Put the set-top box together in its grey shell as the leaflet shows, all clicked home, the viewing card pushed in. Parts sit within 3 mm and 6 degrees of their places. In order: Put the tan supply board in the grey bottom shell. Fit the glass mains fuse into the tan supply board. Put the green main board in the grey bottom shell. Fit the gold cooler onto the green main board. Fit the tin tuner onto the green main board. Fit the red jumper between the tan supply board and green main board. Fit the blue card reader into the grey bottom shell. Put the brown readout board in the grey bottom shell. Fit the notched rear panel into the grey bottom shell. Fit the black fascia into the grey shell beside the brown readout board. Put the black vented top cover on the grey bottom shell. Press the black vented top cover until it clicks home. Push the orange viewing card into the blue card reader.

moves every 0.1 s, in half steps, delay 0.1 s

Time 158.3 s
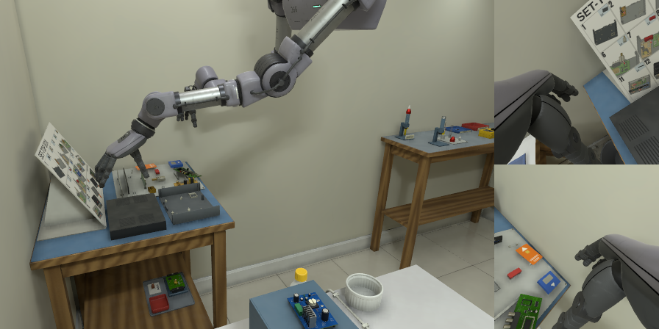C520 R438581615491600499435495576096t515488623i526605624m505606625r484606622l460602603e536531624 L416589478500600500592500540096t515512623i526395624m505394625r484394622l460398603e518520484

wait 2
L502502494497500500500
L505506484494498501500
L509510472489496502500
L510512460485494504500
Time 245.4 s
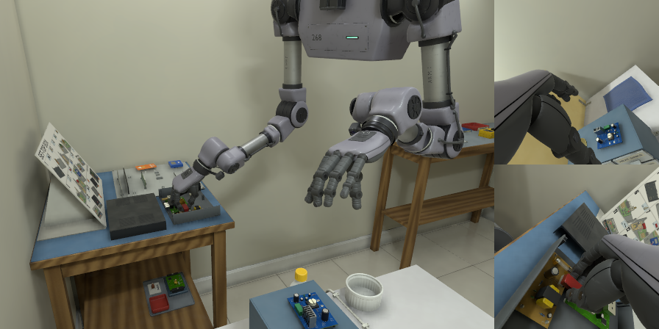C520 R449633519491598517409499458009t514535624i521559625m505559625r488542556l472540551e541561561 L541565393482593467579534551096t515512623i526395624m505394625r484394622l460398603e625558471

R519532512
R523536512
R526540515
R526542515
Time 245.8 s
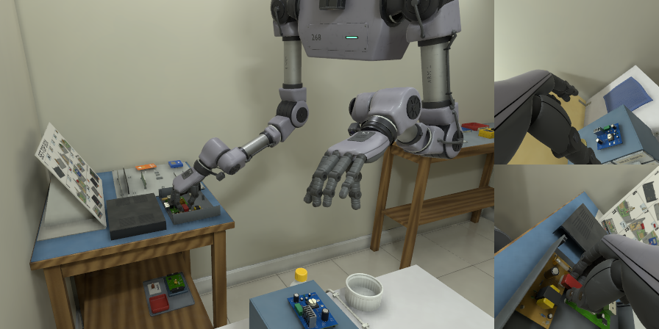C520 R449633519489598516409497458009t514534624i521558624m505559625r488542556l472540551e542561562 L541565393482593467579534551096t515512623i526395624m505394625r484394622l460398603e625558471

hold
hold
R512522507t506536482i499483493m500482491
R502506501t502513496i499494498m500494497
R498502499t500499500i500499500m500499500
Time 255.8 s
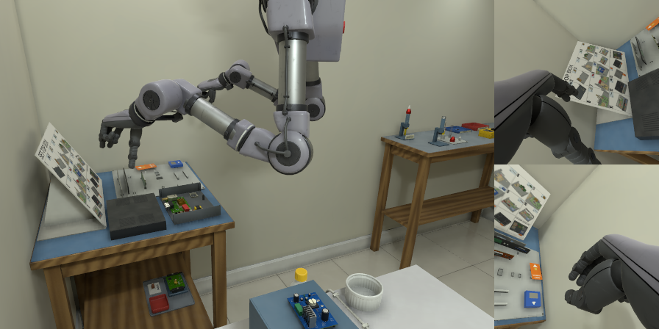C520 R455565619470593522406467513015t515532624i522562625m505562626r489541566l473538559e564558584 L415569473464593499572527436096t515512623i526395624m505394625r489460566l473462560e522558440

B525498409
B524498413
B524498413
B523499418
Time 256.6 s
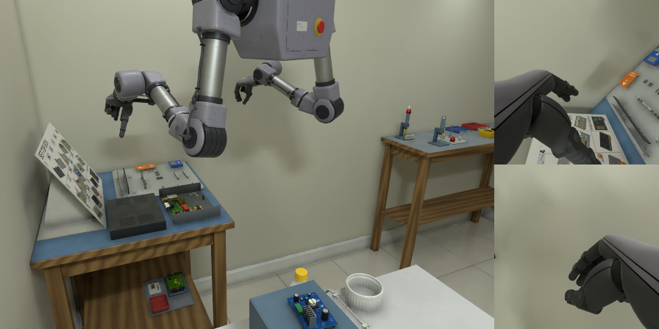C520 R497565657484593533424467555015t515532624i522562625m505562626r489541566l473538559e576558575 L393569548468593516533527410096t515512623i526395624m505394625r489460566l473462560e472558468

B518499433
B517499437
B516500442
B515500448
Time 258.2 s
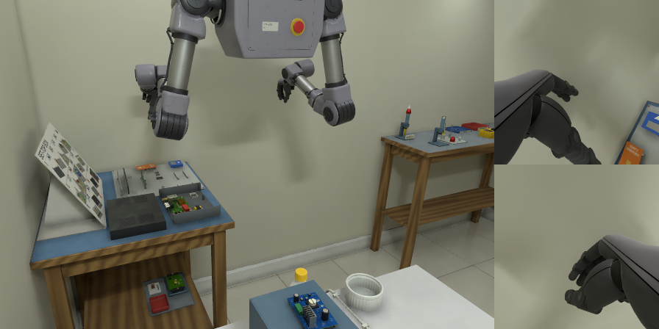C520 R543565670499593537453467582015t515532624i522562625m505562626r489541566l473538559e582558563 L404569612477593527494527404096t515512623i526395624m505394625r489460566l473462560e444558508

L513546520494530505500t500495501i500505501m500505500
L515558526492538507500t500492501i499508501m500508500
L516558525494538505500t500490501i499509500m500510500
L516560525494538505500t500494500i499506499m500511500
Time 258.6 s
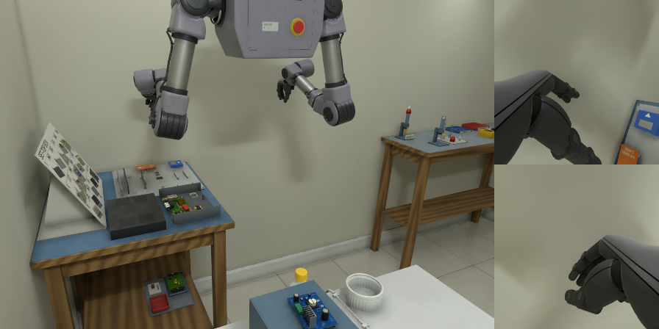C520 R543565670499593537453467582015t515532624i522562625m505562626r489541566l473538559e582558563 L406576616479594528477523405092t515507624i525402627m505398625r489460566l473462560e443558511

L516560525492538507500t500495500m500505500
L517562528492538507500t500495500i500499499m500505500
L517560528494538505500i500502499m500502500
L516564525492538507500t500491501i500503500m500505500r500500499l500500499
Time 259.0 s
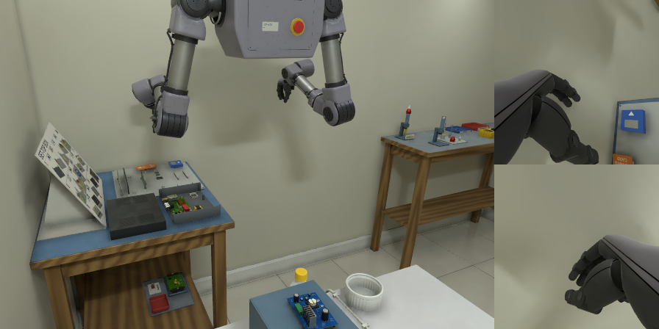C520 R543565670499593537453467582015t515532624i522562625m505562626r489541566l473538559e582558563 L410589621482594528451516414077t515499624i525408626m505408625r489460566l473462560e442559518

L516564525491538506500t500499500i500500499m500501500r500499500l500500499
L516566525491538506500t500498500i500502500m500501500
L515566526489538504500t500503499i500499500m500499500r500500501l500500501
L514566525489538504500i500501500m500499500l500500501
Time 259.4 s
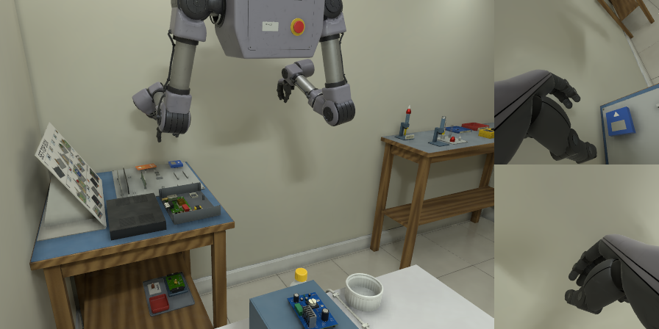C520 R543565670499593537453467582015t515532624i522562625m505562626r489541566l473538559e582558563 L413603626486595527429509430070t515495625i525409625m505411625r489460566l473462559e442559530

L515566526489538502500t500502500
L514570525489538502500
L514564525489534502500
L509542514492522501500
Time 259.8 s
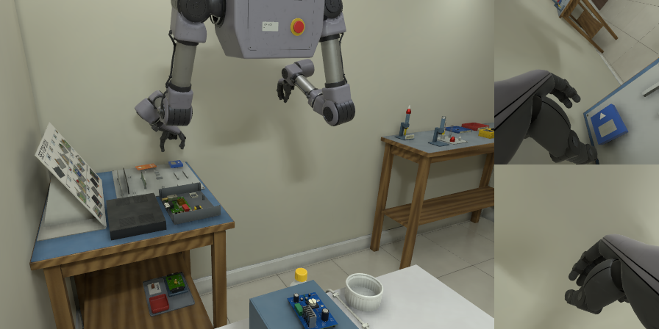C520 R543565670499593537453467582015t515532624i522562625m505562626r489541566l473538559e582558563 L416617632491597523413503452072t515497624i524410625m505410625r489460567l473462560e441556546

hold
hold
hold
L501518498
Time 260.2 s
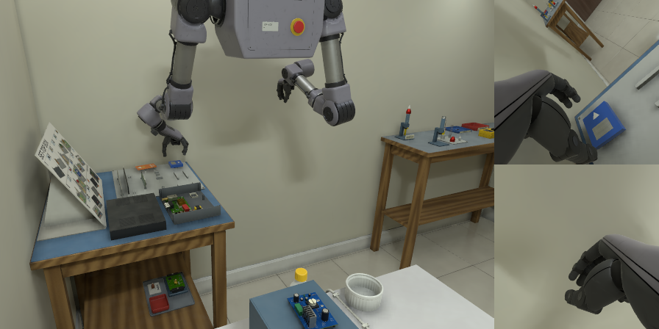C520 R543565670499593537453467582015t515532624i522562625m505562626r489541566l473538559e582558563 L418622633493598520408501461072t515497625i524410625m505410625r489460567l473462560e440553553

L502538497
L502548497
L500542500t500499500i500503500m500502500
L500530500t500496500i499506500m500505500
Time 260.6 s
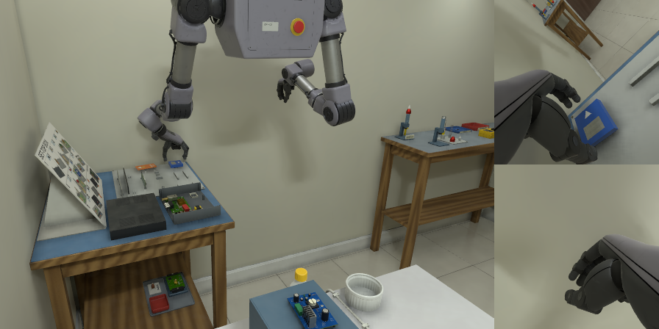C520 R543565670499593537453467582015t515532624i522562625m505562626r489541566l473538559e582558563 L418629633493598520408501460072t515497625i524410625m505410625r489460567l473462560e440552555

L500518500i499506500
L500508500t500496500i499506500m500505500
Lt500496500i499505500m500505500
Lt500496500i499505500m500505500
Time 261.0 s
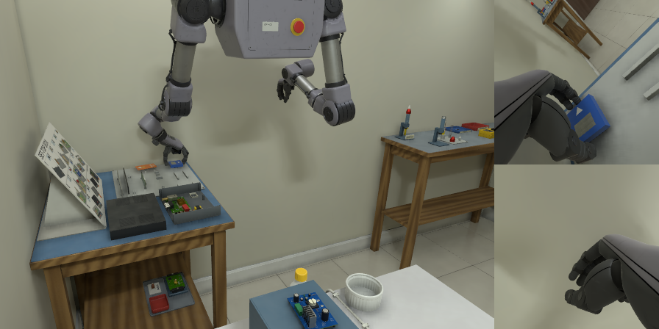C520 R543565670499593537453467582015t515532624i522562625m505562626r489541566l473538559e582558563 L418633633493598520408501460063t515493625i524417625m505415625r489460567l473462560e439551558

Lt500496500i500505500m500505500
Lt500496500i500505500m500505500
Lt500496500i500499500m500505500
Lt500499500i500501500m500501500
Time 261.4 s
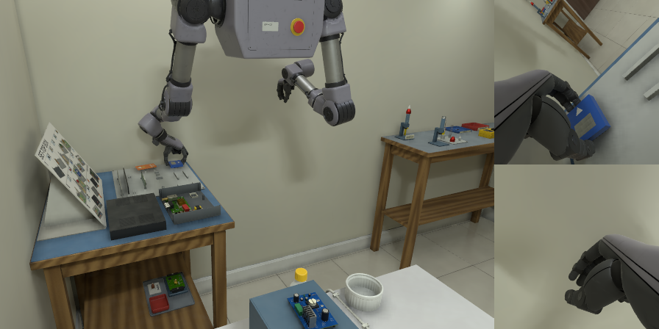C520 R543565670499593537453467582015t515532624i522562625m505562626r489541566l473538559e582558563 L418633633493598520408501460054t515490625i523421625m505421626r489460567l473462560e439551557

Lt500489499i500505500m500504499r500500498l500500498
Lt501480498i499511499m500509498r500500497
Lt502473495i499514498m500513496l500500497
Lr500500497
Lt502473495i499515497m500515496r500500497l500500498
Ll500500498
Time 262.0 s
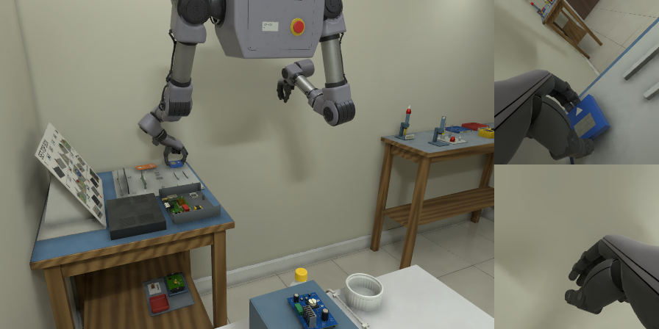C520 R543565670499593537453467582015t515532624i522562625m505562626r489541566l473538559e582558563 L418633633493598520408501460050t515487624i523422625m505422625r489460563l473462557e439551557

L500494500r500500497l500500498
L500484500m500514497l500500498
L500466500r500499497l500499498
L500452497
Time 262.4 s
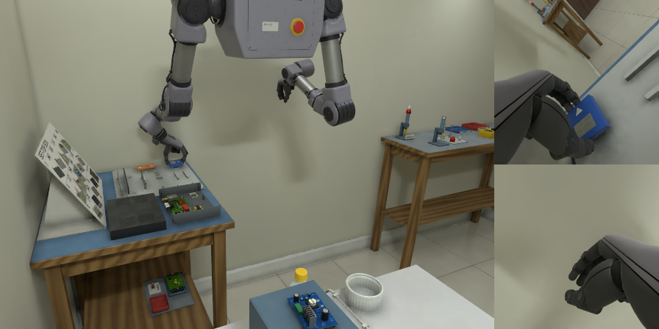C520 R543565670499593537453467582015t515532624i522562625m505562626r489541566l473538559e582558563 L418632633493598520408501460050t515487624i523423625m505422625r489460560l473462555e440552557

L507442480i499514498r500499498l500499498
L517448458
L531462428r500499498l500499498
L537478410501498498500
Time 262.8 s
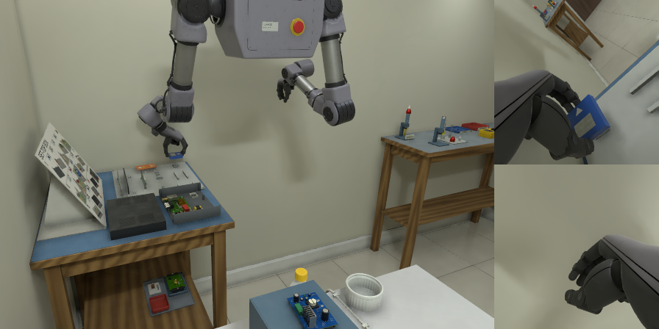C520 R543565671499593537453467582015t515532624i522562625m505562626r489541566l473538559e582558564 L419621629492598520408501460050t515487624i523423625m505422625r488459557l473461552e442556548

L544486398
L544488395498498499500
L544492398498498499500
L543496400
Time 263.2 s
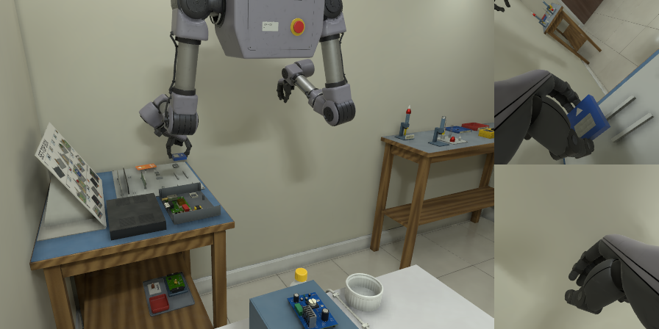C520 R543565670499593537452467582015t515532624i522562625m505562626r489541566l473538559e582558564 L428617609492598520409501459050t515487624i523423625m505422625r488458556l472460551e449560525

L544500395
L542502397
L542504397498498499500
L543508400
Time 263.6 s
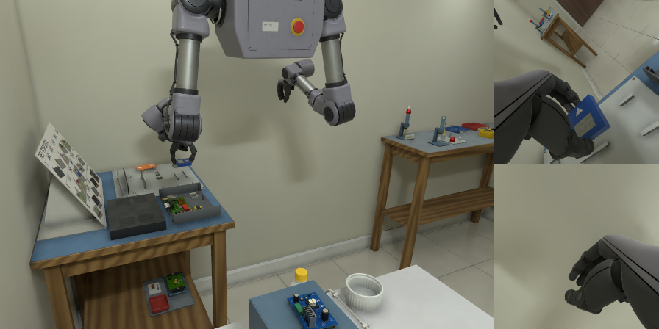C520 R543565670499593537453467582015t515532624i522562625m505562626r489541566l473538559e583558564 L436616588492598520409501458050t515487624i523423625m505422625r488458556l472460551e455558502

L543512400
L543516400
L540520400500498500500
L536524409
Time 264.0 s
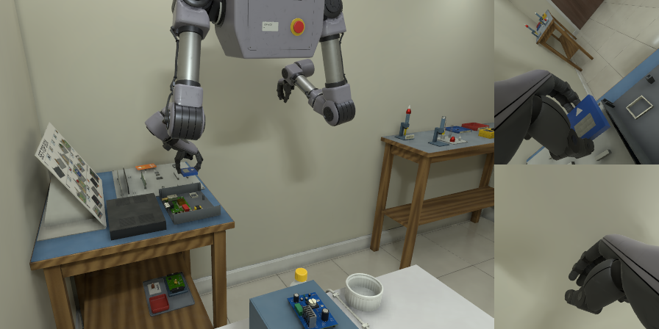C520 R543565670499593537452467582015t515532624i522562625m505562626r489541566l473538559e582558564 L445618567492598519410501457050t515487624i523423625m505422625r488458556l472460551e460550481

L527540438
L513550472
L502536497
L500514500
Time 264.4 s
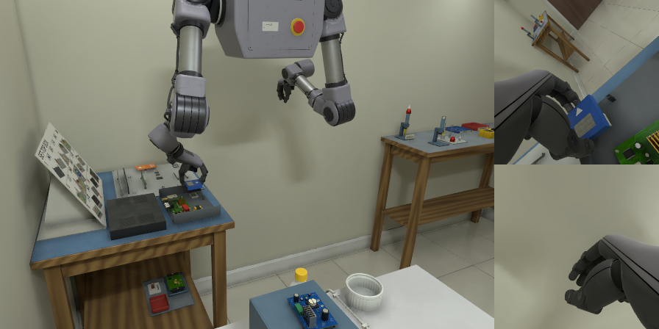C520 R543565670499593537453467582015t515532624i522562625m505562626r489541566l473538559e582558563 L451626554492598520410501457050t515487624i523423625m505422625r488458556l472460551e464544473

hold
L500500500
L499502502
L499512502498498499500
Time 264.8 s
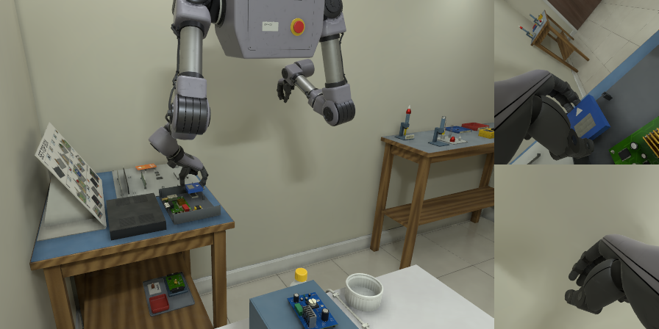C520 R543565670499593537453467582015t515532624i522562625m505562626r489541566l473538559e582558563 L451628554492598519410501457050t515487624i523423625m505422625r488458556l472460551e464544473

L502522501
L502522501
L500516500499500502500
L498512499
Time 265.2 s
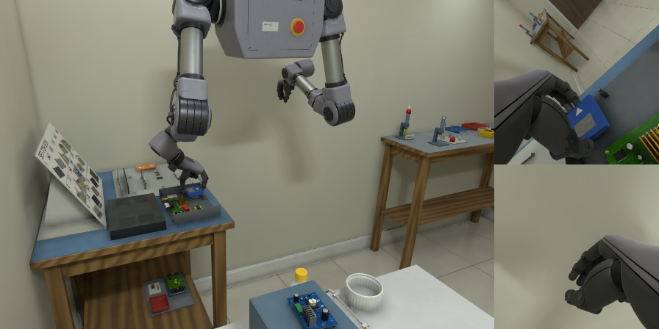C520 R543565670499593537453467582015t515532624i522562625m505562626r489541566l473538559e582558563 L451632554492598519410501456050t515487624i523423625m505422625r488458556l472460551e465545475

L500510500t503473495r500499500l500499500
L500506500
hold
hold
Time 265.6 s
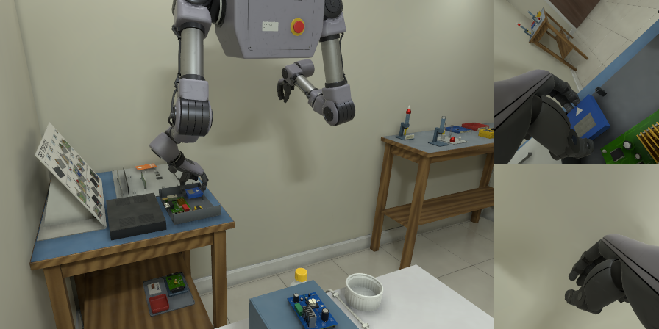C520 R543565670499593537453467582015t515532624i522562625m505562626r489541566l473538559e582558563 L451633554492598518410501456050t515487624i523423625m505422625r488457556l472459551e465546476

L500506497t504467492i499517496m500516495
L499512494t505453484i498525494m500524492
L500516493t506451482i498526493m500524491
L500518490m500525491
L500522490
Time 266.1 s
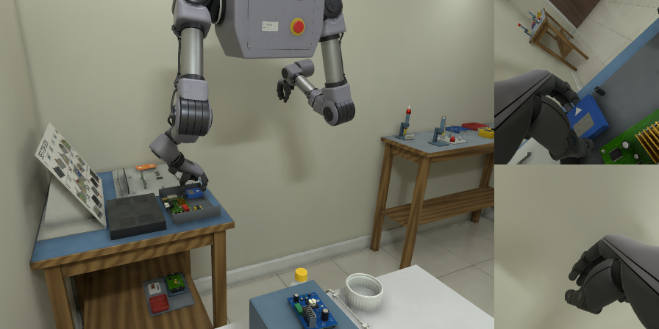C520 R543565671499593537453467582015t515532624i522562625m505562626r489541566l473538559e582558563 L451634554492598519410501456049t514487624i523423625m505422625r488457556l472459551e465546476

L500524487t505451483
L501522488
hold
hold
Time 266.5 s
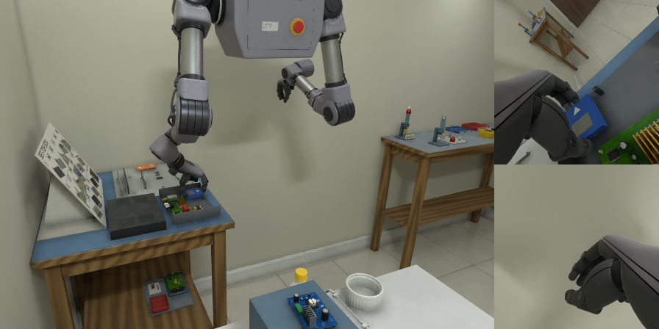C520 R543565671499593537453467582015t515532624i522562625m505562626r489541566l473538559e582558563 L451634554492598519411501455049t513486624i523422625m505422625r488457556l472459551e465546476

L499512494t503474495i499514498m500513497
L498504499t501500500i500500501m500501500
L500502500t500501500i500499500m500499500
hold
Lt499500500i500500499
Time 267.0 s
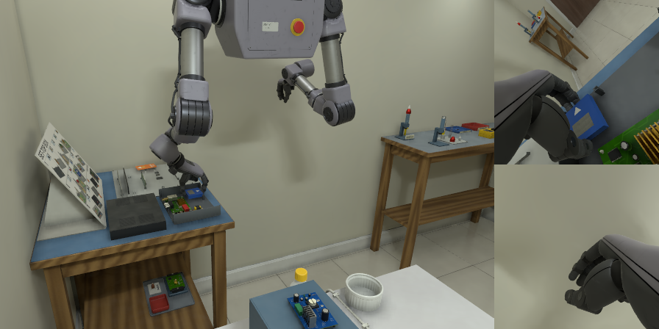C520 R543565670499593537453467582015t515532624i522562625m505562626r489541566l473538559e582559563 L451634554492598518410501455053t513488624i523421626m505421625r488457556l472459551e466546476

Li500499500m500499500
Lt500504500i500495500m500496500
Lt502507500i501491500m500491500r500502505l500502504
Lt502508500i501486500m500490500r500503506l500501504
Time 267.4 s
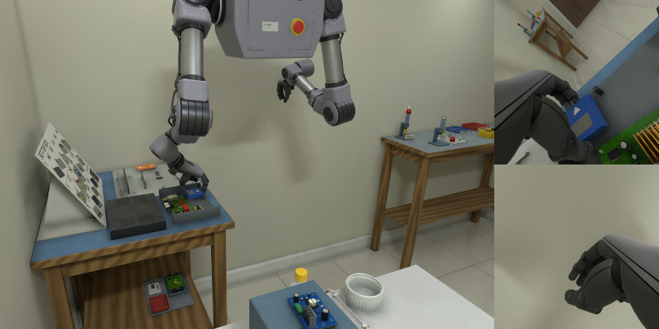C520 R543565670499593537453467582015t515532624i522562625m505562626r489541566l473538559e582558564 L450634554492598518410501456058t512491624i524418625m505418625r488457556l472460551e465546477

Lt502504500i501487500m500494500r500503507l500501504
Lt501500500i500496500m500499500r500501505l500501504
Li500503500r500500504l500501504
L500496500i499506500l500501503
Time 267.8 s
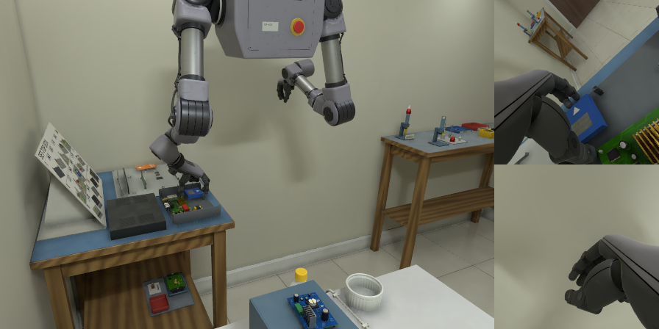C520 R543565670499593537453467582015t515532624i522562625m505562626r489541566l473538559e582558564 L451635554492598518410501456073t515496624i525406625m505411625r489460564l473461557e465546477

L500490500l500501502
L500476500
L500464500i500501500
L500458500
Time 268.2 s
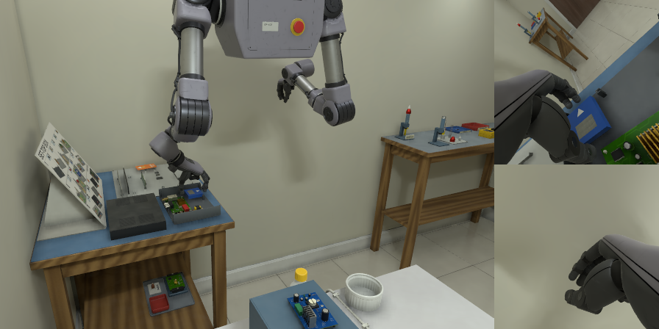C520 R543565670499593537453467582015t515532624i522562625m505562626r489541566l473538559e582558564 L451631554492598518410501456069t515495624i524411625m505411625r489460566l473463559e465546476

L495454504502500501500
L472456514505500504500
L444460528510500507500
L420468540512500514500
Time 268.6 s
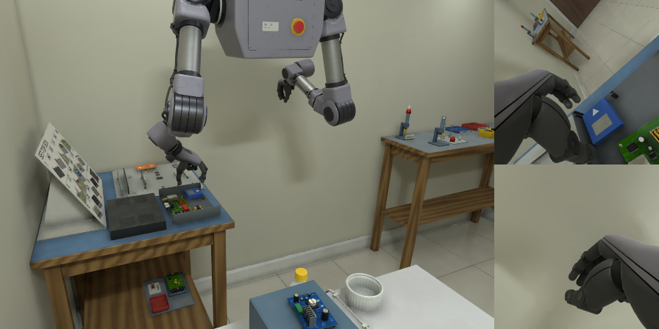C520 R544565670499593537452467582015t515532624i522562625m505562626r489541566l473538559e582558564 L447622555490597520410500456069t515495624i524411625m505411625r489460566l473463560e462543472

L407476548511502518500t500497500i500503500m500502500
L403486552507502518500t500493500i499506500m500505500
L400492553502500514500t500490500i499509500m500508500
L396498555494500505500t500489500i499511500m500510500
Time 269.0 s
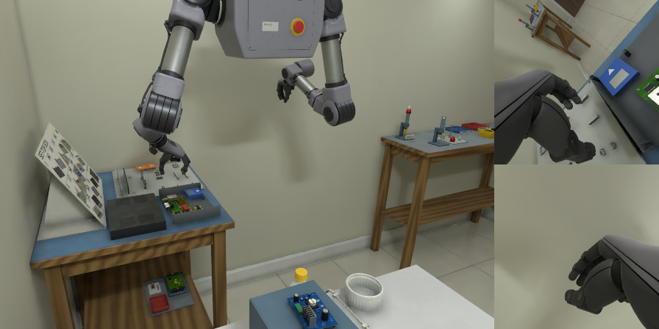C520 R543565670499593537453467582015t515532624i522562625m505562626r489541566l473538559e582558563 L428617566479594527410492457061t515491624i524415625m505414625r489460566l473463560e446543474

L399502554485502496500t500489500i499511500m500511500
L402508554477502488500t500490500i499511500m500512500
L407512550472500481500t500491500i499510500m500512500
L416514545470500477500t500492500i500504500m500505500
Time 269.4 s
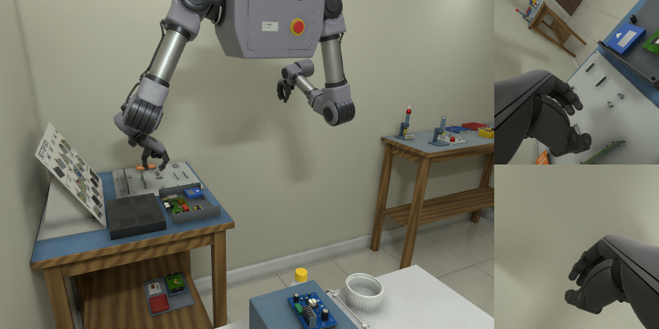C520 R543565670499593537453467582015t515532624i522562625m505562626r489541566l473538559e582558563 L407619576484598515409491458035t515478624i523429625m505428625r489460566l473463560e429547490

L428512539472502477500t500498500i500504500m500505500
L459508524482502484500t500498500m500502500
L487502510t501498499m500503499
Lt501486496i499507498m500507497r500500498l500500498
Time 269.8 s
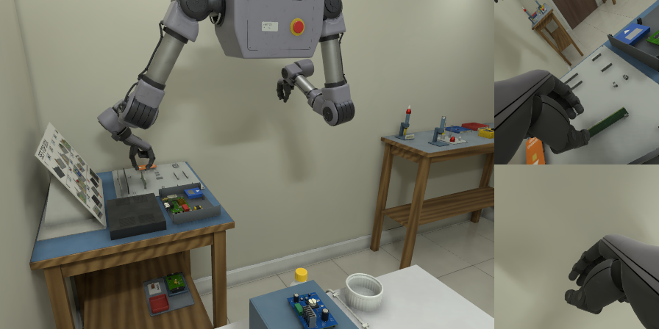C520 R543565671499593537453467582015t515532624i522562625m505562626r489541566l473538559e582558563 L396621583497600500408498460025t515474624i522434625m505434625r489460566l473463560e420550514

Lt500499500i500501500m500500501r500500501l500499500
L498504499t500496500i500502500m500502500r500499500
L502520494t500507502i500497501m500496501r500500501l500500501
L506538489t500504501m500498500
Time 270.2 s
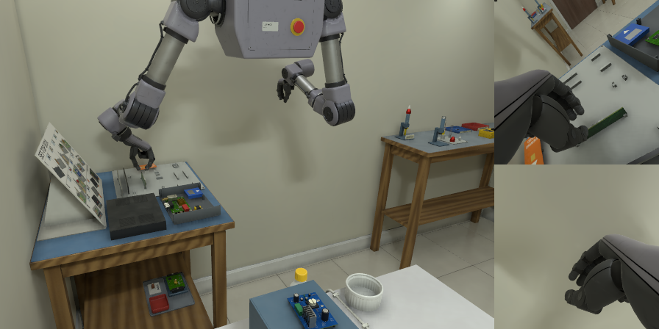C520 R543565671499593537453467582015t515532624i522562625m505562626r489541566l473538559e582558563 L396621582497600499408497460017t515468623i522437625m505437625r489460566l473462559e420550515

L507546490
L504542495t500499500i500501500m500501500
L500530500t500496500i500504500m500504500
L498520499
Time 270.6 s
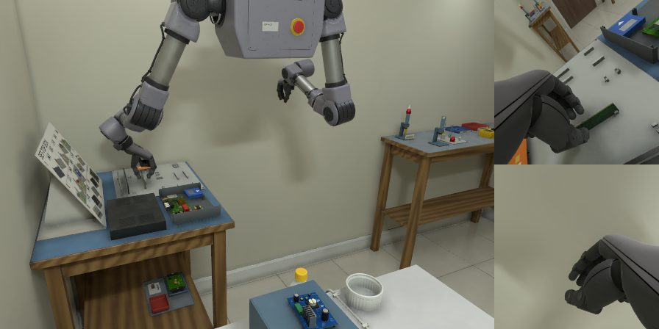C520 R543565670499593537453467582015t515532624i522562625m505562626r489541566l473538559e582558563 L397630581497600499408497460021t515471624i522436625m505435625r489460566l473462559e423552518

Lt500496500i500504500m500504500
L500504500t500497500i500505500m500504500
Lt500497500m500504500
Lt500497500i500505500m500504500
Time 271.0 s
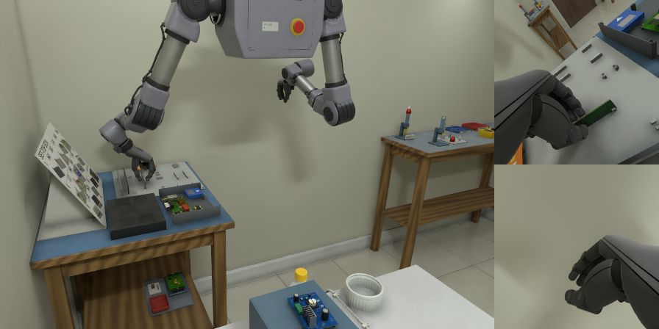C520 R543565670499593537453467582015t515532624i522562625m505562626r489541566l473538559e582558563 L397632581497600499408497460011t515467624i521441625m505440625r489460566l473462559e423552519

Lt500497500i500505500m500505500
Lt500497500i500505500m500505500
Lt500501500i500501500m500505500
Lt500497499i500502499m500501499
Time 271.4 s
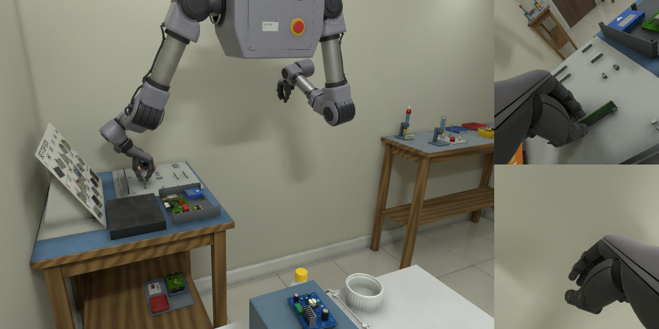C520 R543565670499593537453467582015t515532624i522562625m505562626r489541566l473538559e582558563 L397632581497600499408497460005t515465624i521445626m505445626r489460566l473462559e423552519

Lt501490497i500505498m500503498r500500498l500500498
Lt502483494i499508497m500505496r500500497
Lt502483494m500507496l500500497
Li499509496m500508496r500500497
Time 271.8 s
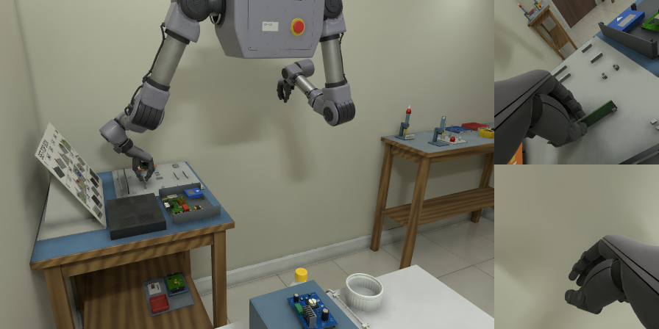C520 R543565670499593537453467582015t515532624i522562625m505562626r489541566l473538559e582558563 L397632581497600499408497460003t515463624i521446625m505445625r489460564l473462558e423552519

L500498500r500500497l500500498
L500492500l500500498
L500484500i499509497m500507497r500500497l500500498
L498466499
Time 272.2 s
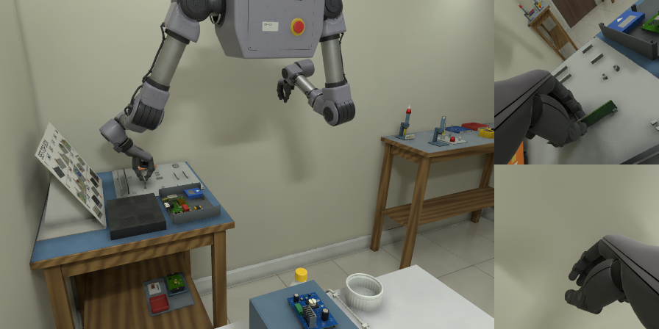C520 R543565670499593537453467582015t515532624i522562625m505562626r489541566l473538559e582558563 L397631581497600499408497460002t515463624i521446625m505446625r489460560l473462555e423552519

L501450498r500499497l500499498
L516442489
L536446475
L564462455501498498500r500499499l500499498
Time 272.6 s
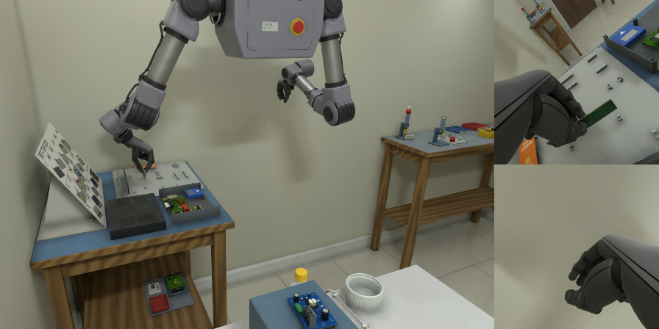C520 R543565671499593537453467582015t515532624i522562625m505562626r489541566l473538559e582558564 L398621579496600499408497460002t515463624i521446626m505446625r488459557l473461553e421550512

L582476444
L591486438500498497500
L594488438500498497500r500499499l500499499
L594492435501498496500
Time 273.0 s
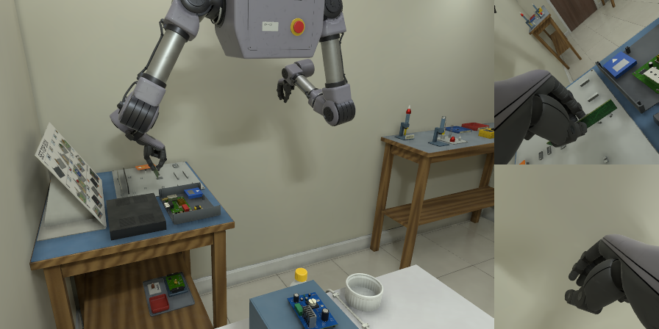C520 R543565671499593537453467582015t515532624i522562625m505562626r489541566l473538559e582558564 L415616568497600499409497459002t515463624i521446626m505446625r488458557l472461551e426547494

L592496437
L592498437
L594502438501498498500
L591506438
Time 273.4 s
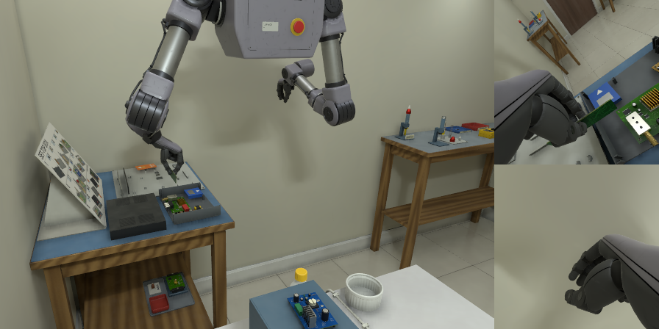C520 R543565670499593537453467582015t515532624i522562625m505562626r489541566l473538559e582558564 L434615555498600500409498458002t515463624i521446626m505446625r488457556l472460551e436543477

L591508438500498497500
L591510438
L591514438500498497500
L592518437500498497500
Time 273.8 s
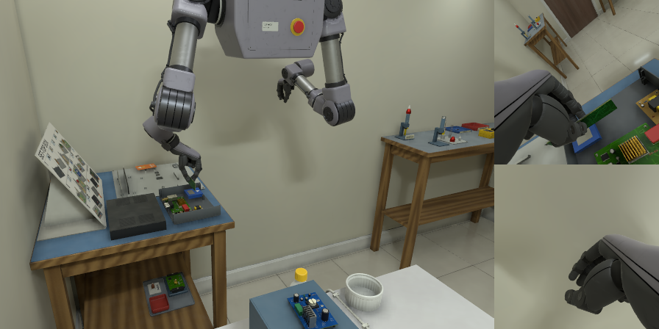C520 R543565671499593537453467582015t515532624i522562625m505562626r489541566l473538559e582558564 L453617542500600500410500457002t515463624i521446626m505446625r488457556l472460551e456539467

L583520442
L560536460
L530550480
L509538494
